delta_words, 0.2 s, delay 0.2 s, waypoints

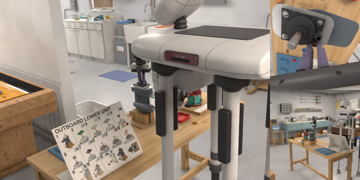R 1 575 1755, 0 100 -1, 95 0 -31, 10. Base. Camera 858, -2 33 94, 100 7 0

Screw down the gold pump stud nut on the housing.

R up 1 near 2 ccw 1 open 12 B500500500
